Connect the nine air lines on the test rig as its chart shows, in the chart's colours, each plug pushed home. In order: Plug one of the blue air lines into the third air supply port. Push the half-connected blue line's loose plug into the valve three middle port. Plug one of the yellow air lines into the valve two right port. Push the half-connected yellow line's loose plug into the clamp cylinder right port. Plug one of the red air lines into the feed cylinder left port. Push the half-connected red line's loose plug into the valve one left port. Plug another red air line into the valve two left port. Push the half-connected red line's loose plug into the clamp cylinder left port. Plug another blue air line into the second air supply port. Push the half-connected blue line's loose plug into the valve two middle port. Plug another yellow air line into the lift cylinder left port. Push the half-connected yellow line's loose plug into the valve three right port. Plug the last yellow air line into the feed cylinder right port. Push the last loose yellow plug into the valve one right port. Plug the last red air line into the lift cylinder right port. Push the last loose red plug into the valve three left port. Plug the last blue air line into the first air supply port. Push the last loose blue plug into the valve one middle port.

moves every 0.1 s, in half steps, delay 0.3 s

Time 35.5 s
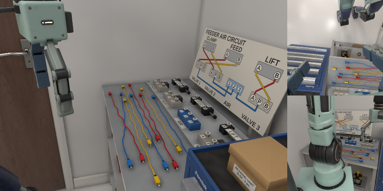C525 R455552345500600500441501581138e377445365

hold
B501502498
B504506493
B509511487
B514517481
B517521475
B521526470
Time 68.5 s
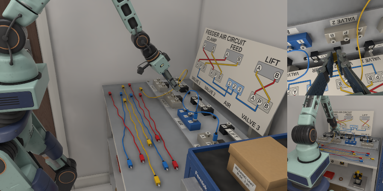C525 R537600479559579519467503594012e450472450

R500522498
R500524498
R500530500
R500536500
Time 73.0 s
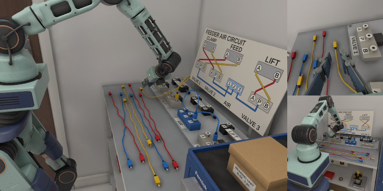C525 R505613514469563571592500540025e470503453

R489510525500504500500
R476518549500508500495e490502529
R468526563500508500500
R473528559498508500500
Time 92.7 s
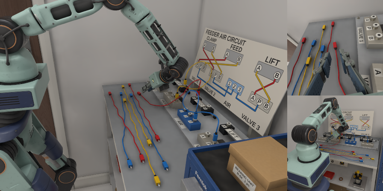C525 R505614500460562567586500551026e474505446

R487510521500500500497
R472518545500502500495e493500525
R465524560e490502535
R465528558500502500500e492506533
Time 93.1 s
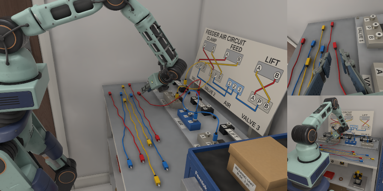C525 R505614500461563567586500550026e474505445

R472534545500502500500
R483534528
R494522513
hold
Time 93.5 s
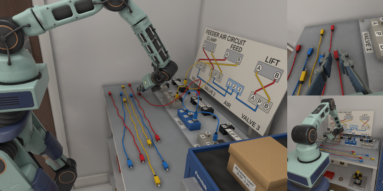C525 R497620513461562568587500549021e472506451

R500500500
R500500500500502500479
hold
hold
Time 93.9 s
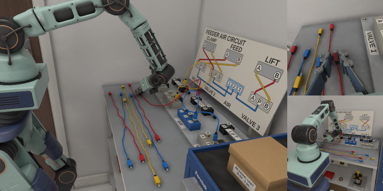C525 R496624515462562568587500549021e473509453

hold
hold
hold
hold
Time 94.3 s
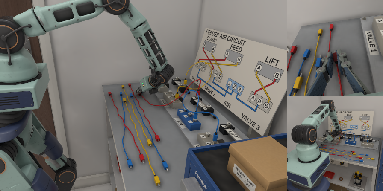C525 R496624515462562568587500548012e473509453

hold
R500470502498498498500
R502440504494494497500
R509422513485482490500
R514422522474468483500
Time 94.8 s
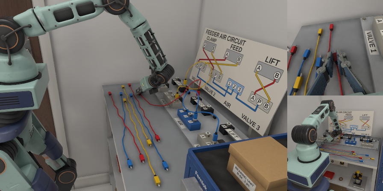C525 R496623515462562568587500549012e473509453

R517424528469460476500
R515432530469460474500
R515434530471460470500
R515438528474460469500
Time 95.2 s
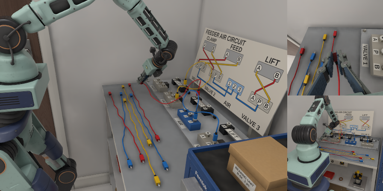C525 R498606519459575552578499562012e465497459

R515442528476458467500
R515448528480458467500
R515454528484458466500
R515458528486458464500
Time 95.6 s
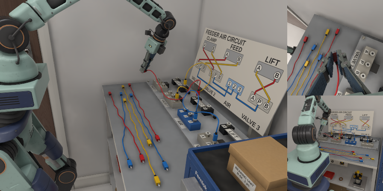C525 R502592525467592522555500583012e455492472

R517466526488456462500
R517472526492456463500
R517480524496456465500
R519486524498456466500
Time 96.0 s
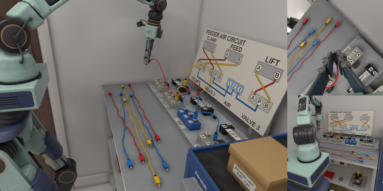C525 R505582531489599503526500597012e445488481

R521492525502454466500
R521498525506452468500e462468497
R521502523508452469500e471470490
R525506523510454469500
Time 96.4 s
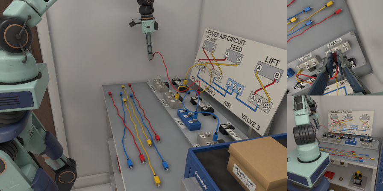C525 R509578537515599501491500600012e435482484

R524516521513456471500
R524532519515458472500
R522556517517464474500
R521574513517470478500
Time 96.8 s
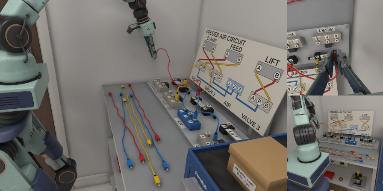C525 R515578542535592516456501590012e429476482

R515574506514480482500
R510558501511490489500
R502532500507496495500
hold
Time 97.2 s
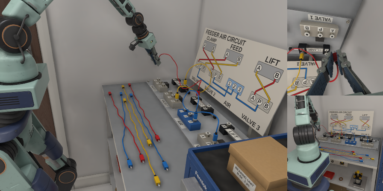C525 R519591545545582536435502576012e435476477

hold
hold
R502518498
R502534498
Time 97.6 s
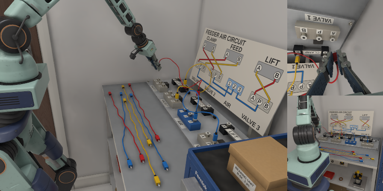C525 R520597546547578541433502574012e441480476

R500542500
R500540500
R500532498
R500524498
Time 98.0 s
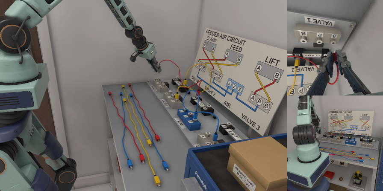C525 R520600545547578541433502574012e442482477

R500522500
R500524500
R500530498
R500538498
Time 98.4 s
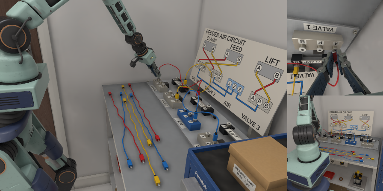C525 R520608545547578541433502574012e444486479

R500536498
R500526498
R500512498
R500500498
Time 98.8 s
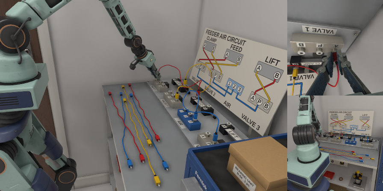C525 R520611545548577542433502574012e445488480

R500496498
hold
hold
R500498498500500500510
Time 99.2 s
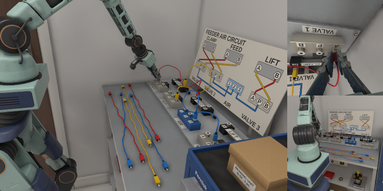C525 R520610546547578541433502574012e445488479

R500498498500500500508
hold
hold
hold
hold
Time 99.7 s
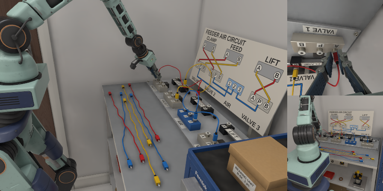C525 R520610545547578541433502574020e446488479

R485474488498500502500
R469446474496498503500
R460418465493494509500
R459404459488490515500
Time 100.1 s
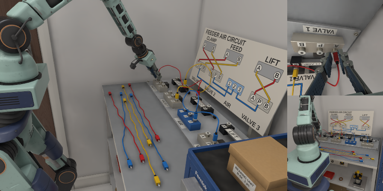C525 R520610545546579541433502574020e445488479

R463390453479486522500
R468392444472480529503
R485428420466478532503
R499470389460474533500
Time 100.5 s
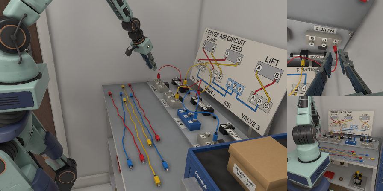C525 R511591537538585537429501570020e439473469

R507500374458472533500
R510512366454472531500
R510524368453472527500
R507532372453470523503
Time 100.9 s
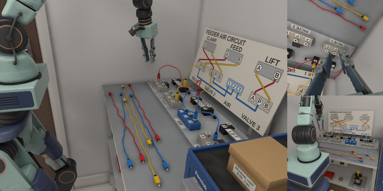C525 R508578517512598517417501556023e440466457

R507540376453470519500
R509548376454468517500
R508554386454468513500
R505560388455466509500
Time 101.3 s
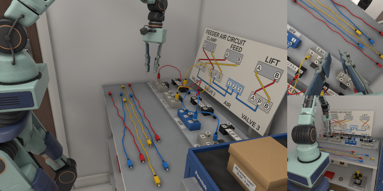C525 R510584489494598483407500537026e449473457

R503564394457464505500
R502566396457464503500
R500568395456464499500
R500566401458466497500
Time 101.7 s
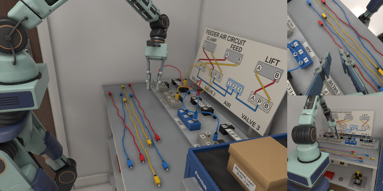C525 R511596464494586450401500512026e454482462

R499554421468472496500
R501538444478480495500e493536539
R500520470488490497500
R499508490496496500500
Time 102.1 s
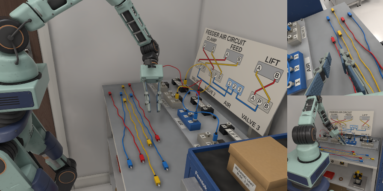C525 R511610442509567426401500487026e456492470

hold
hold
R503508476500496500497
R508516449500494500495
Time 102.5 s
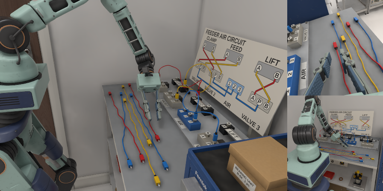C525 R511613436515561423402500480026e455497476

R510522431500494500500
R510526431500492500500
R508532447
R504532468
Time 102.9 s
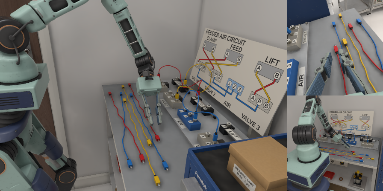C525 R513616429518561423403500478021e456497474

R504520486
hold
hold
R500502500502498500479
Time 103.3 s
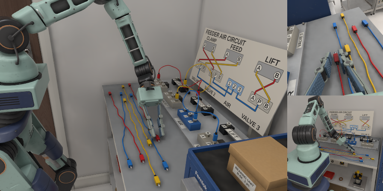C525 R514622419520561423403499475021e459501473

hold
hold
hold
hold
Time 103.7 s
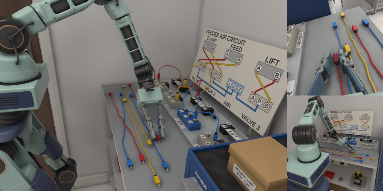C525 R514622418520562424403500474019e460501473

hold
hold
hold
R502472504500502500500
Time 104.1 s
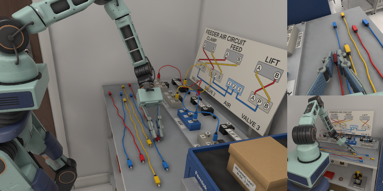C525 R514623418520562424403500474012e460501473

R503440510504504500500
R509418529516516502500
R514414548528528505500
R519414563536534506500
R520418569540538505500
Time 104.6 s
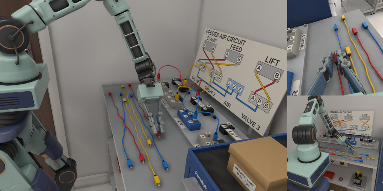C525 R515616420520563425403500475012e458496471

R519422573542540501500
R519428573542540499500
R519434575543538495500
R517444577543538491500
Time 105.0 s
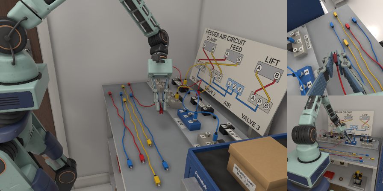C525 R518598432502580440400501498012e456481456

R515458574542538489500
R517464577540538485500
R515474578538538482500
R512484582539538478500
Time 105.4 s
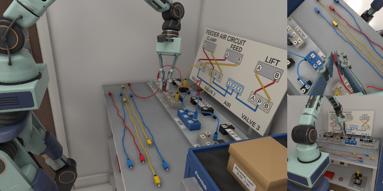C525 R522583449492595469404501527012e454475446

R513492580535538476500
R512498582533538474500
R512502586532536472500
R512506584530536469500
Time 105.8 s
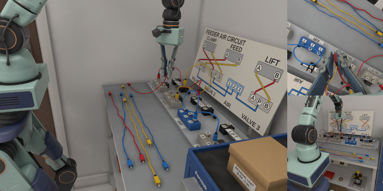C525 R525577466501600499416502554012e450469441

R511520580528534467500
R511538574524532467500
R511562560520526468500
R509578543515520472500
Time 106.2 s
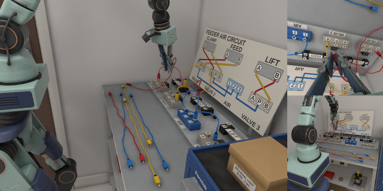C525 R528578485525595519435502576012e443463442

R507572525511512479500
R505558513506506487500
R502532504
R498512500500502498500
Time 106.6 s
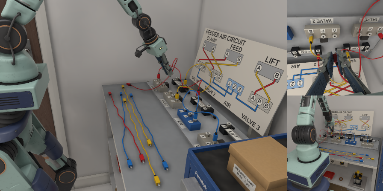C525 R530589498550582526451502587012e442467453

R498502500
hold
hold
R500516500
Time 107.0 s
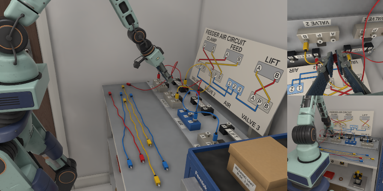C525 R531597500556578526454503589012e445471458

R500534500
R502542500
R500540500
R500530500
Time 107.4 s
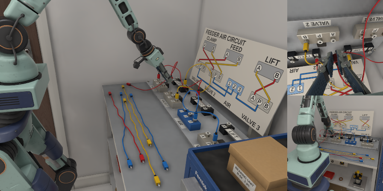C525 R531599500556578526455503589012e446472459

R500522500
R500520500
R500524500
R500534498
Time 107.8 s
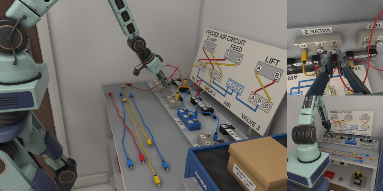C525 R531607500556578526455503589012e450477460

R500538498
R500536498
R500524498
R500512498
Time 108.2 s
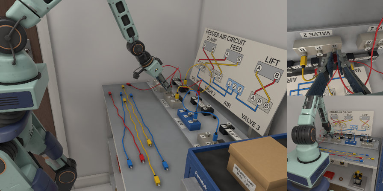C525 R531610500558577527454503589012e453480461

R500500498
R500498498
hold
hold
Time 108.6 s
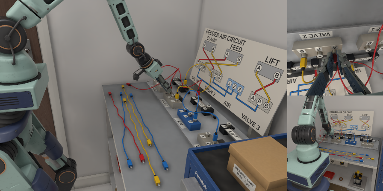C525 R531611500558577527454503589012e453480461

R500498498500500500510
R500498498500500500508
hold
hold
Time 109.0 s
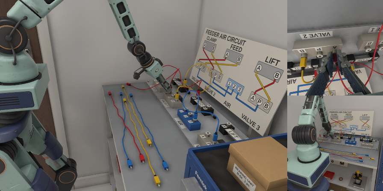C525 R531611500556578527454503589012e453480461

R500500502
hold
hold
hold
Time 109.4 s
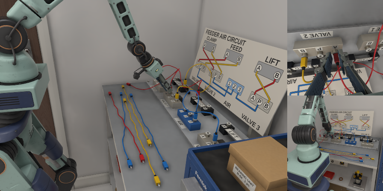C525 R531611500556578526454503589020e453480460

R483476492498500504500
R466450484495500507500
R454422480492500515500
R450406478489500523500
R452394482488504533500
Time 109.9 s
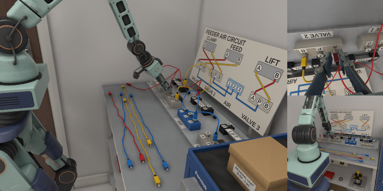C525 R530609499556579526454503589020e451478460

R457394491485510541500
R462422512485522542500
R464456532485536539503
R466488546488546535500
